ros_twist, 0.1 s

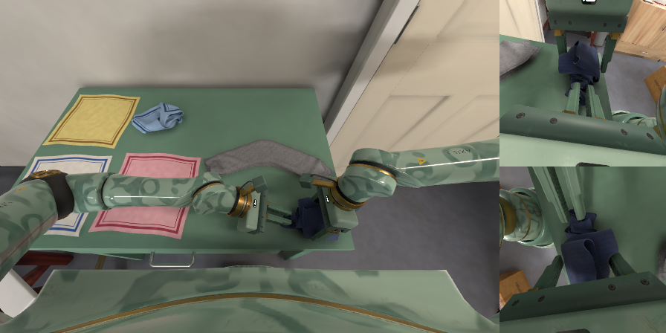R 278 -165 809, -16 23 -96, 98 -4 -18, 77. L 285 -91 819, -11 -86 -50, -99 12 1, 13. Base. Head 0 60. Camera 154 0 1303, 50 0 -87, 0 -100 0

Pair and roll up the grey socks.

right_twist: {linear: {x: 0.011, y: -0.020, z: 0.073}, angular: {x: 0.00, y: 0.00, z: 0.00}}
right_gripper: {position: 0.077}
left_twist: {linear: {x: 0.015, y: 0.066, z: 0.061}, angular: {x: 0.00, y: 0.00, z: 0.00}}
left_gripper: {position: 0.013}
cmd_vel: {linear: {x: 0.000, y: 0.000}, angular: {z: 0.00}}
head: {pan: 0.00, tilt: 0.00}
